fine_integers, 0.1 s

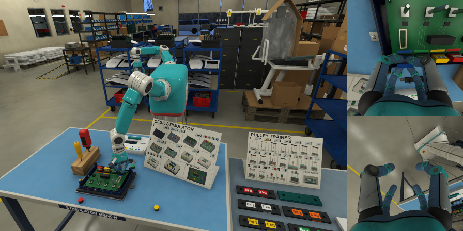R 362 -361 323, -1 0 -100, -13 99 0, 61, tips 0 -37 123, 37 0 123, 0 37 123, -37 0 123. L 180 642 70, 7 -1 -100, 76 65 5, 13, tips 0 12 121, 14 0 122, 0 -14 122, -14 0 122. Base. Camera -234 1390 800, 14 -88 -45, -99 -14 -2
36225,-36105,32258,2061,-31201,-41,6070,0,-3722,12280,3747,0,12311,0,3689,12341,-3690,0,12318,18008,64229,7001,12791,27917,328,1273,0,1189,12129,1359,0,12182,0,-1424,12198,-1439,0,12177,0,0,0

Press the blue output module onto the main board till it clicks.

36224,-36105,32260,2059,-31198,-40,6065,0,-3742,12284,3762,0,12376,0,3662,12338,-3786,0,12313,18075,64056,6836,12846,27912,-106,0,0,-1590,9802,-2552,0,8330,0,2505,8326,2469,0,8322,10,3,-7
